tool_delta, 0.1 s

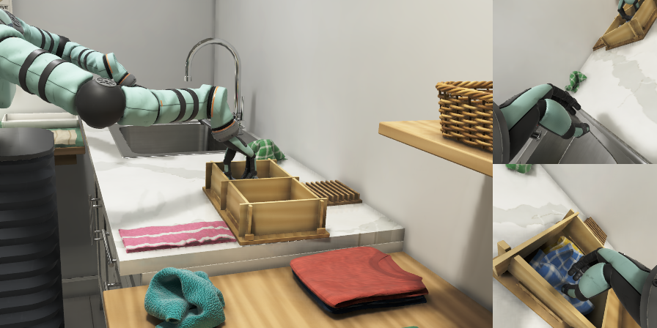R -12 384 1231, -16 99 -5, 94 17 28, 18, tips 13 24 104, 18 54 105, 4 54 105. L -283 320 1630, 21 98 1, -98 21 1, 27, tips 12 -19 105, 18 -58 105, 3 -58 105. Base. Camera 443, 1 27 96, 100 -3 0

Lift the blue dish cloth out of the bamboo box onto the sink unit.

R500501499500500500501t500500500i500500500m500500500 L500500500500500500499t500500500i500499500m500500500 B500500500
